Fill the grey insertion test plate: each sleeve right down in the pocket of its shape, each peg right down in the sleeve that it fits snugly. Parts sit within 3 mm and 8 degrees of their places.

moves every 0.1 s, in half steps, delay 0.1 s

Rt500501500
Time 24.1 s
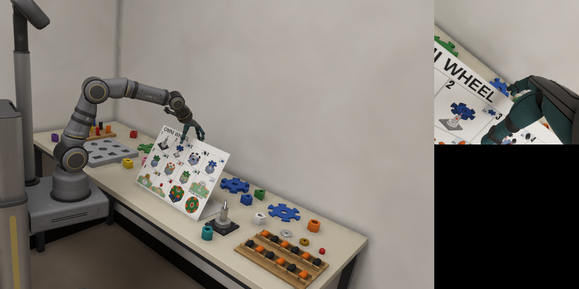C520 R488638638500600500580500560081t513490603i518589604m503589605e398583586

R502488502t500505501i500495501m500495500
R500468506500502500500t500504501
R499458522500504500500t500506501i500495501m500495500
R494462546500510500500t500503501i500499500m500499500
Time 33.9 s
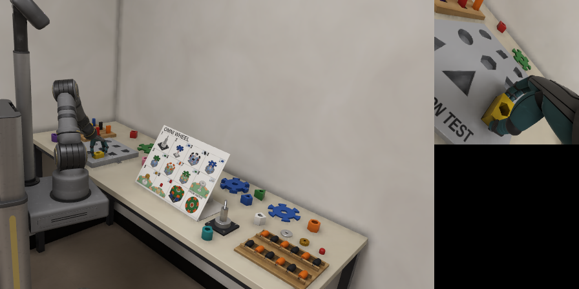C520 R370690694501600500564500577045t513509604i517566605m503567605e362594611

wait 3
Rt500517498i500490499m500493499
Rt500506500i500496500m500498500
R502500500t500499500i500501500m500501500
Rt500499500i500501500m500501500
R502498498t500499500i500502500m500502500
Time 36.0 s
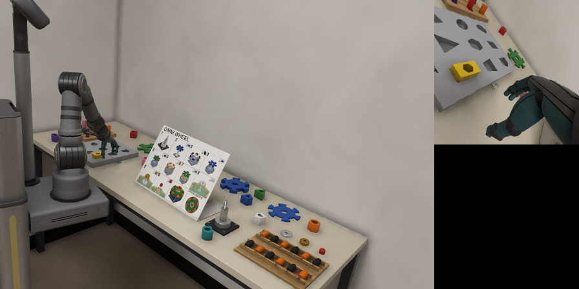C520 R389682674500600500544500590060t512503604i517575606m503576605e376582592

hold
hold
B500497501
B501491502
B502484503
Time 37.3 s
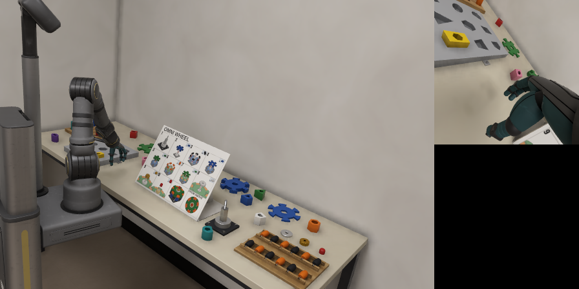C520 R406682653500600500540501591060t512503604i517575606m503576605e398581568

R502500500 B508433512
B508430512
B509427513
B509424513
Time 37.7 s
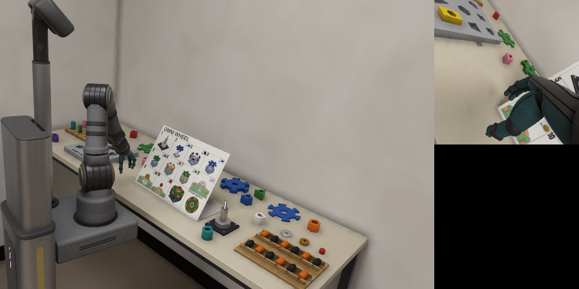C520 R420682637500600499538501593060t512503604i517575606m503576605e412582554

B509422514
B509421514
B510421514
B510421514
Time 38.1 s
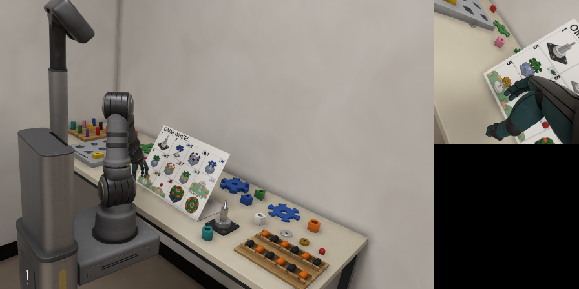C520 R439682617500600499534501594060t512503604i517575606m503576605e434582534

B510422514
B509423514
B509424514
B509427513
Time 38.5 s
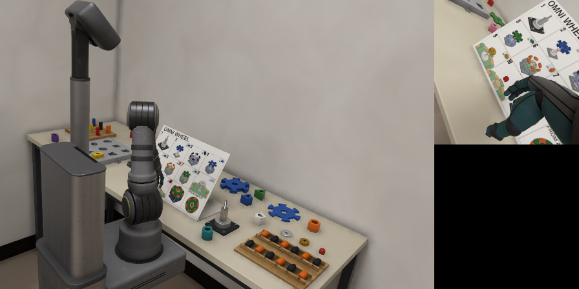C520 R459682597500600499531501595060t512503604i517575606m503576605e458582514

B508430512
B508434512
B507437511
B507442510
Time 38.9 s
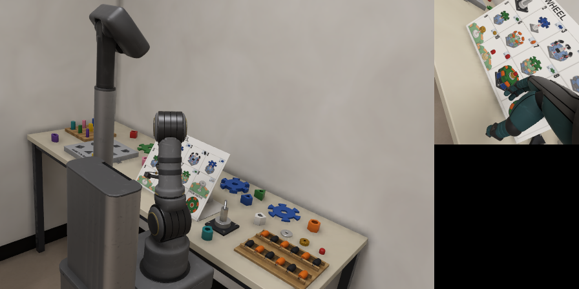C520 R480681578500600500527500596060t512503604i517575606m503576605e484582493

B506447509
B506453509
B505459508
B504465506
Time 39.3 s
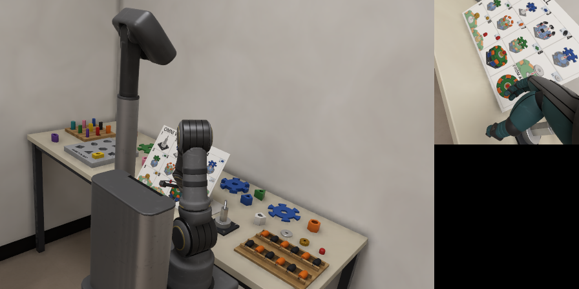C520 R494682566500600500524500597060t512503604i517575606m503576605e499582482

B503471505
B502477504
B502484503
B501492501
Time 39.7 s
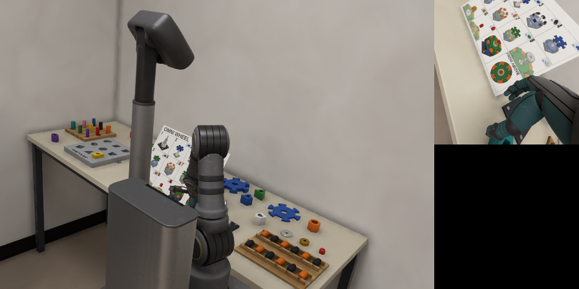C520 R501682560500600500523501597060t512503604i517575606m503576605e506582477

hold
hold
hold
hold
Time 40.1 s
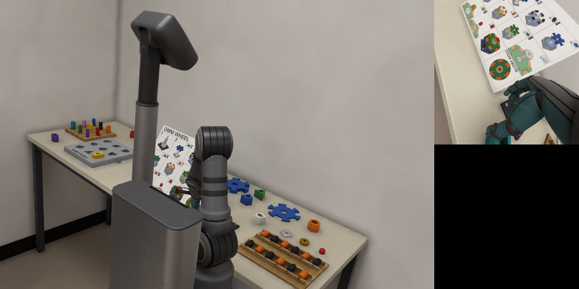C520 R502682559500600499523501597060t512503604i517575606m503576605e508582476

R516480511500496500500
R531460523500492500500
R555430538500486500500
R572416549500482500500
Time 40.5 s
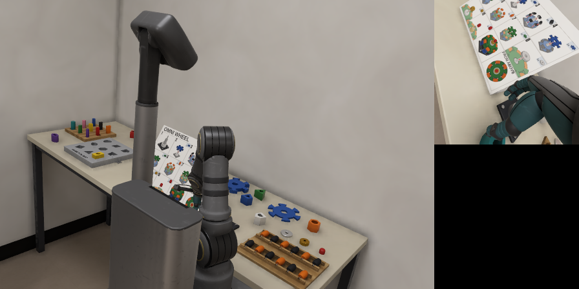C520 R506677562500600499520501598060t512503604i517575606m503576605e510581475

R584420555500476500500
R594440560500470500500
R606466562500462500500
R619484567502456502500
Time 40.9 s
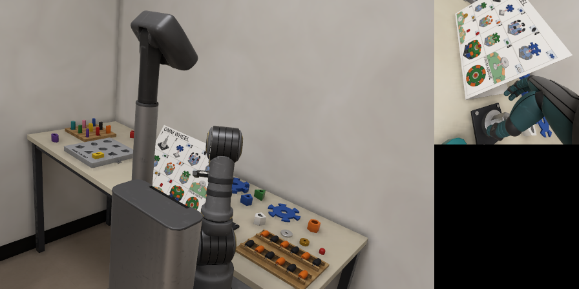C520 R518667570500600499508501600060t512503604i517575606m503576605e514581475

R631498565502452502500
R640506562504450502500
R644526556504450500500
R646550548504452500500
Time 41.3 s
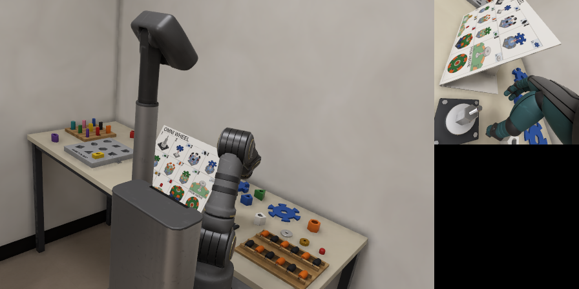C520 R542667581500600499479501598060t512503604i517575606m503576605e526587489

R643568540502458500500
R637576532502464500500
R613574523502474500500
R582570513502482500500
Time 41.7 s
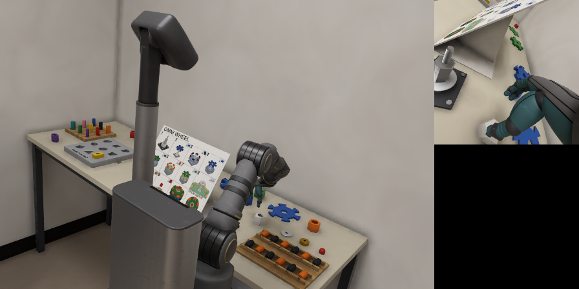C520 R564678586500600499458500591060t512503604i517575606m503576605e542601501

R548552506
hold
hold
hold
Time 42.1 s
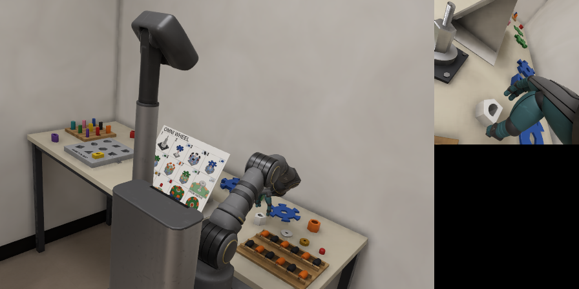C520 R570685587500600500454500589060t512503604i517575606m503576605e546607504

hold
R498518504500502500500t500505500i500498500m501496500
R496536508500504500500t500506500i500497500m501495500
R494550508m500495500e499522518
R498548506i500496500
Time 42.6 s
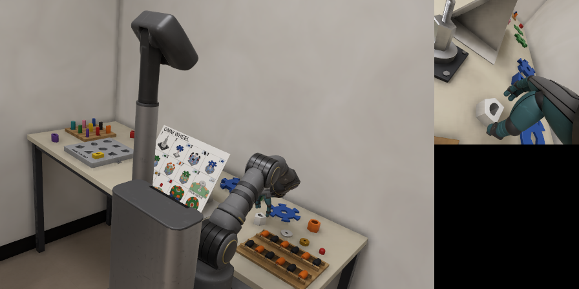C520 R569687588500600500455500589055t513506604i517574606m504573605e547608505

R498536500t500505500i500498500
Rt500501500i501500500
Rt500499500i501499500
Rt500498500
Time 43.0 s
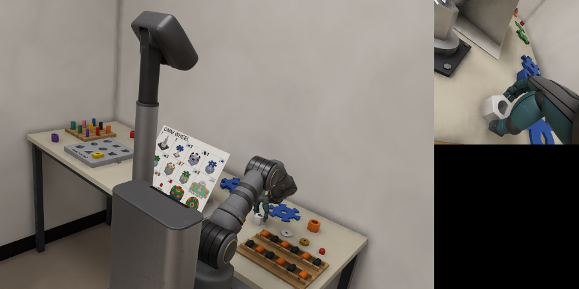C520 R569694588500600500456500590048t513510604i518571606m503570605e547611507

hold
R502498500
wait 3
Rt500506500i500495500m500494500
Rt500511500i500489500m500489500
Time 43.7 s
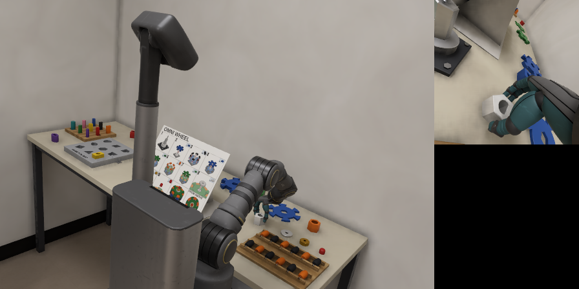C520 R569694588500600500456500590049t512509604i518570606m503570605e547611507

Rt500512500i500488500m500488500
Rt500504500i499498500m500499500
Rt501510498i499496498m500498498
Rt502519495i499491497m500496497
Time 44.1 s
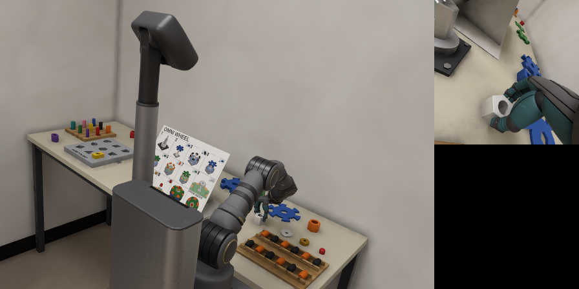C520 R569694588500600500456500590035t513516605i518563606m503563606e547611507

Rt502521495i500487497m501493498
hold
R498486494500498500500t501520495i500485497m501491499
R493464486500494500500m500491498
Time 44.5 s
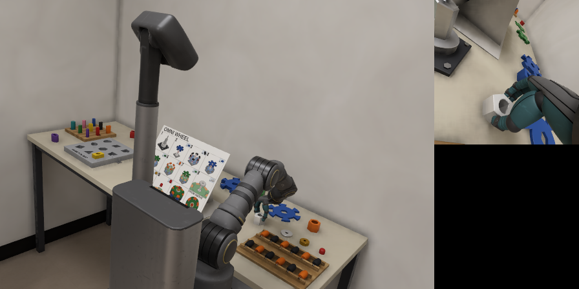C520 R569693588500600500456500590033t513517604i518562605m504563605e547611506

R481438465500478500500
R466418441500460500500
R455418420500440500500
R450434412498430500500
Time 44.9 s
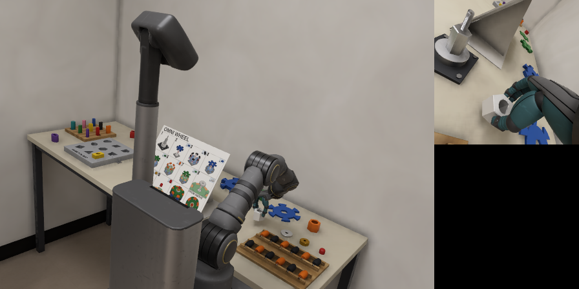C520 R566684583500600500445500583033t513517604i518562605m504562605e546606503

R450458410498422502500
R450478412498418502500
R451488414498414502500
R451492414498414502500
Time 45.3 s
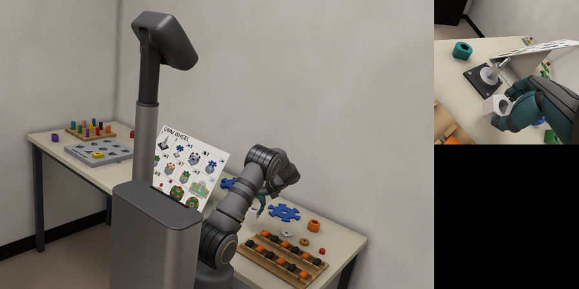C520 R557677569501600500415500553033t513517604i518562605m503562605e544599497

R451492414498414502500
R450492412498414502500
R450492410498414502500
R448492406498418500500
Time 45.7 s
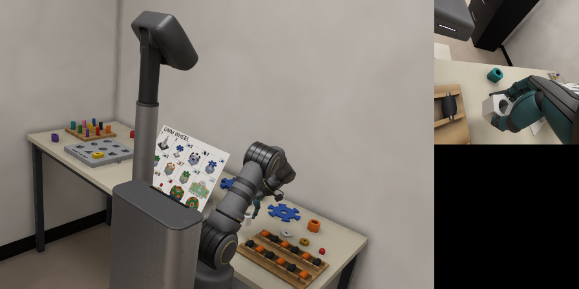C520 R549676555500600500400500509033t513517604i518562605m503562605e543596494

R450492410498426500500
R455492420498440500500
R466494441498458502500
R481498463498476502500
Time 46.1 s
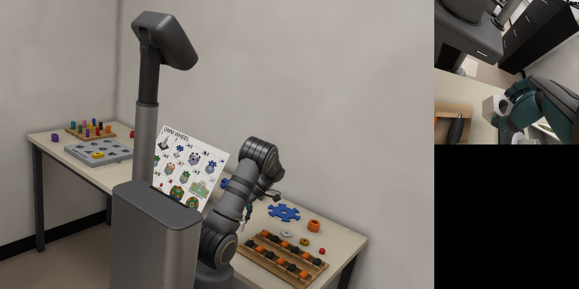C520 R540675541501600500406501467033t513517604i518562605m503562605e538590489

hold
hold
hold
R500498500
hold
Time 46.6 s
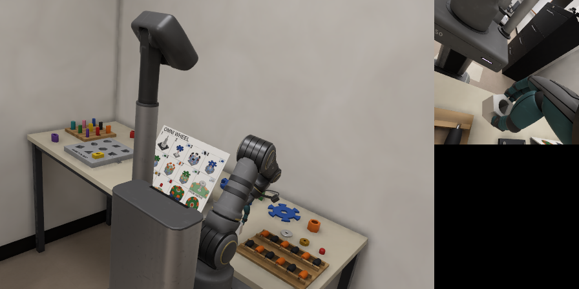C520 R539675538500600499407500463033t513517604i518562605m503562605e537590488

hold
hold
R500498500
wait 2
R500496500e494494502
R500484500e494482502
R500464500e494464502
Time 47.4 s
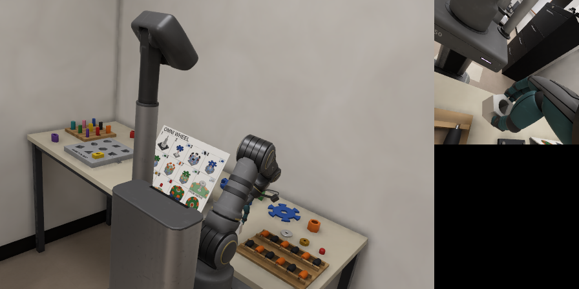C520 R539675539500600499407500463033t513517604i518562605m503562605e537590488

R502446500e496450498
R502434500e496442496
R502434500e498442496
R502438500e498442498
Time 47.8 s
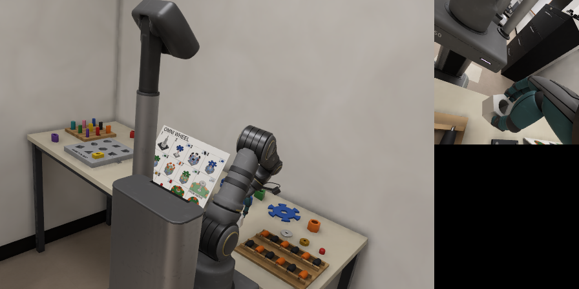C520 R538665539500600499407500463033t513517604i518562605m503562605e536581488

R502442498e500442498
R502446498e500442500
R502454498e502446504
Re502462504
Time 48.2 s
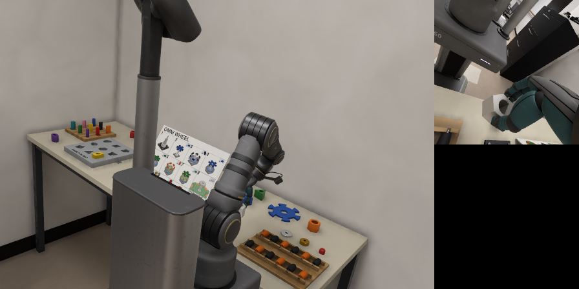C520 R539657539500600499407500463033t513517604i518562605m503562605e536574488

hold
R500496500
hold
Rt501521494
hold
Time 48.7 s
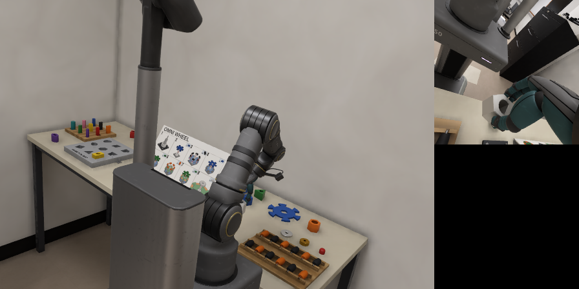C520 R538655539500600499407500463033t513517604i518562605m503562605e536569489

hold
B500501500
B500504500
B501510500
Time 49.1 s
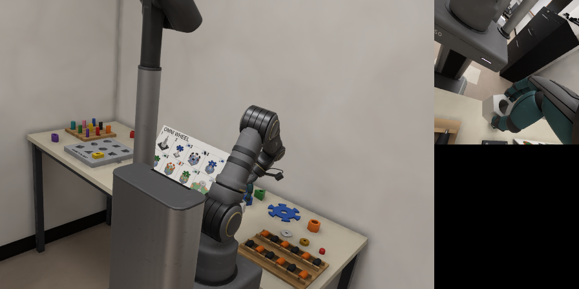C520 R538655539500600499407500463033t512517604i518562605m503562605e536569489

B501516500
B502522500
B502528499
B502533499
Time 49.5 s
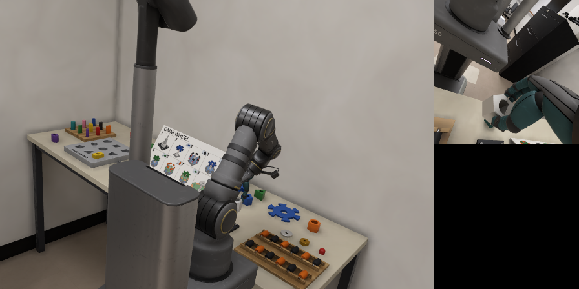C520 R534654542500600499407500463033t512517604i518562605m503562605e532569493

B502539499
B503544500
B503549500
B503553499
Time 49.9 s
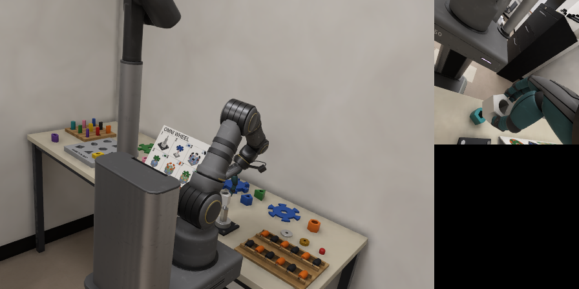C520 R524654553500600499407500463033t512517604i518562605m503562605e521569503

B504558499
B504562499
B504566499
B504569499
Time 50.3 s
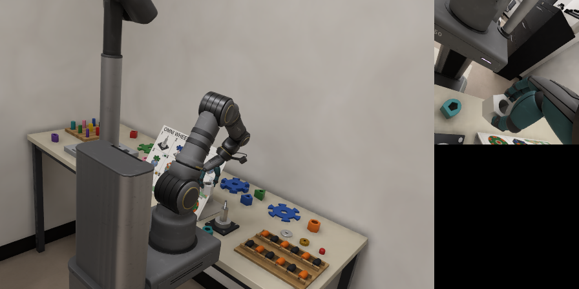C520 R508654568500600499407500463033t512517604i518562605m503562605e505569519

B505572499
B505574499
B505576499
B505578499
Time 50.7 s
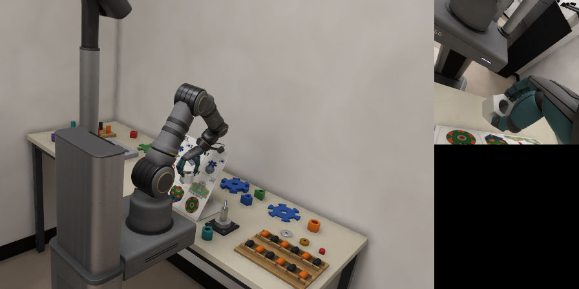C520 R488654588500600499407500464033t512517604i518562605m503562605e485569539

B505580498
B505581498
B505581499
B506581499
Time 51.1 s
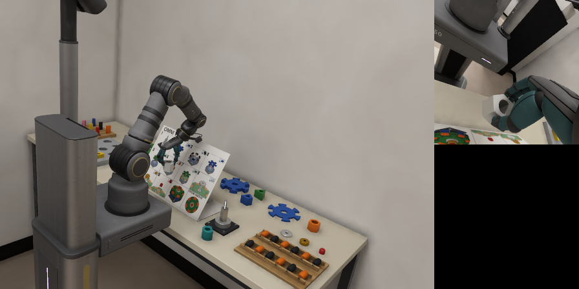C520 R462654613500600499407500464033t512517604i518562605m503562605e456569566

B506581499
B505580499
B505578499
B505576499
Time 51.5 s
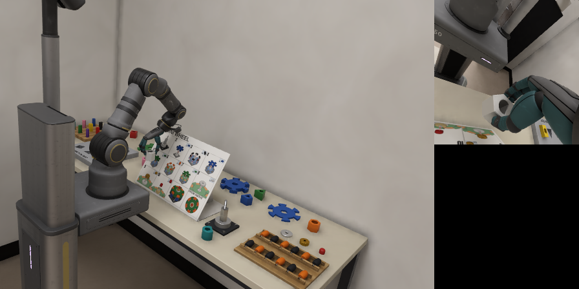C520 R440655636500600499407500464033t512517604i518562605m503562605e434569589

B505574499
B504571499
B504568499
B504565499
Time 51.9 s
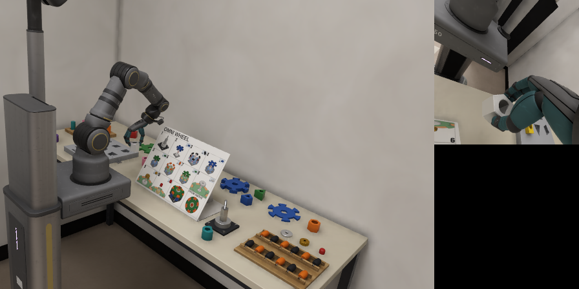C520 R421655654500600499406500465033t512517604i518562605m503562605e418569604

B504562499
B504557499
B504553499
B503548499
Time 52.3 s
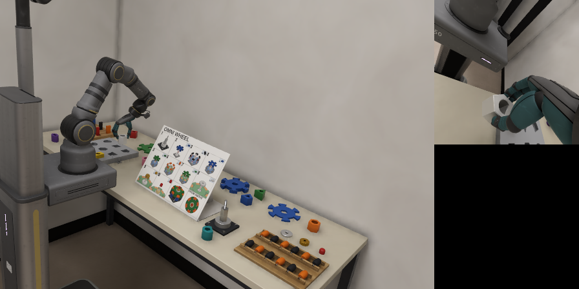C520 R404655672500600499406500465033t512517604i518562605m503562605e401569622

B503543499
B502537499
B502532499
B502527500
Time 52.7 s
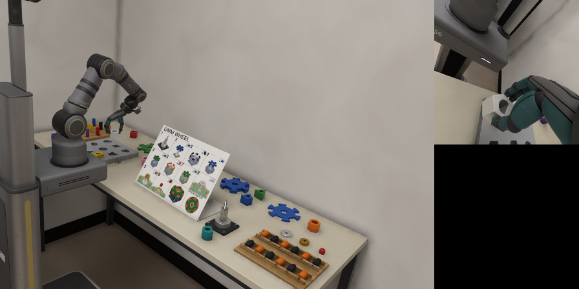C520 R391655685500600499406500465033t512517604i518562605m503562605e386569636

B502521500
B501515500
B500509500
B502504500
